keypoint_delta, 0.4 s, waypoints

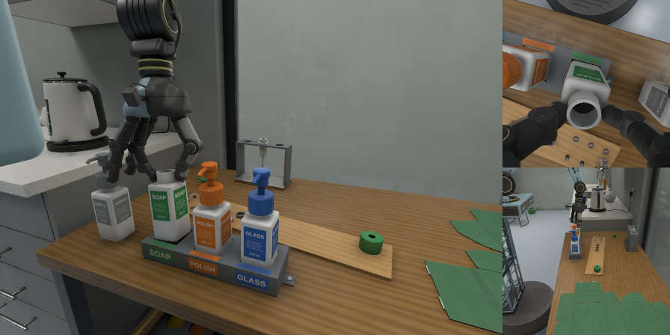R -171 166 470, 2 99 -11, -99 4 15, 34, tips 0 -30 175, 30 95 176, 0 26 178, -30 99 175. Base. Camera 339, 0 32 95, 100 0 0

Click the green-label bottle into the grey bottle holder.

R513510474474504524503498519t500518494i500500500m500472488r500500500 B500500500
